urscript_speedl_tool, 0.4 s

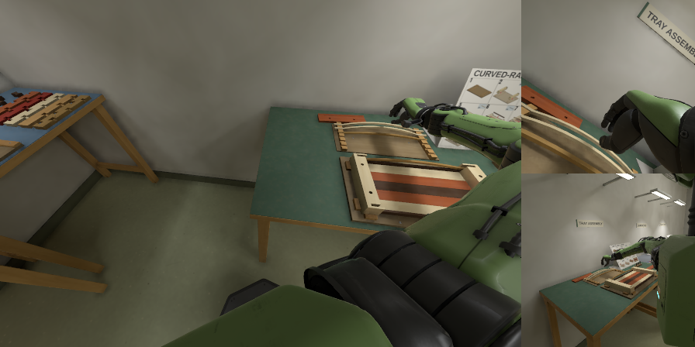R 544 413 617, 7 86 51, 12 -51 85, 14, tips 15 32 124, 24 61 125, 7 62 125, -10 40 66. Base. Head -23 52. Camera 529, 0 78 62, 100 0 0

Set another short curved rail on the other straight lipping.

speedl(in_tool([0.001, -0.053, 0.085, 0.00, 0.00, 0.00]), a=5)
rq_move(218)
set_thumb([0.000, 0.000, 0.000])
set_index([0.000, 0.000, 0.000])
set_middle([0.000, 0.000, 0.000])
set_ring([0.000, 0.000, 0.000])
set_base([0.000, 0.000, 0.000])
set_head([0.00, 0.00])
